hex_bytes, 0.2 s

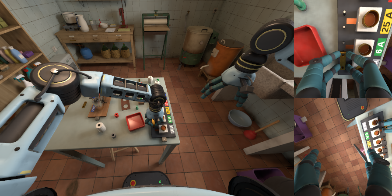R 304 304 270, 0 100 0, -94 0 33, 112, tips 19 -66 131, 19 66 131, -19 66 131, -19 -66 131. L 38 512 267, -1 100 0, 100 1 6, 10, tips 18 13 131, 19 -13 131, -19 -14 131, -19 13 131. Base. Head -3 49. Camera 558, 0 75 66, 100 0 0

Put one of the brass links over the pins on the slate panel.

8008008008008008000008008008008008008008008008008008008007FE7FC867800800800FFF800800800800800800800800800800800800800800800800800
